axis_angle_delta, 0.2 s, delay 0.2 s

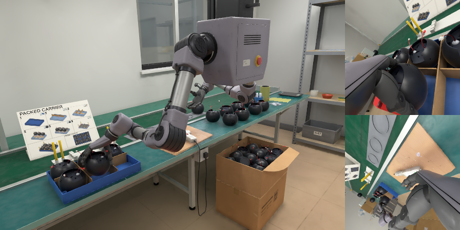R 477 -184 247, -6 98 18, 0 18 -98, 88, tips 15 -5 124, 25 98 125, 5 98 126, -15 98 122, -38 95 107. L 356 526 97, -6 20 -98, -68 -73 -11, 96, tips 15 12 123, 26 -110 122, 5 -110 124, -16 -104 123, -40 -101 104. Base. Camera -603 875 605, 73 -62 -29, -66 -75 -4

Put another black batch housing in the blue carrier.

right position: 0.0 0.0 0.0; gripper: 8.8; thumb: 0.0 0.0 0.0; index: 0.0 0.0 0.0; middle: 0.0 0.0 0.0; ring: 0.0 0.0 0.0; little: 0.0 0.1 -0.1
left position: -0.1 -0.1 -4.0; rotation: 0.08 -0.98 0.16 0.2; gripper: 9.2; thumb: 0.0 -3.1 0.2; index: -0.2 3.1 0.6; middle: 0.0 1.5 0.2; ring: 0.0 0.7 0.2; little: 0.0 0.0 0.0
base: 0.0 0.0 0.0
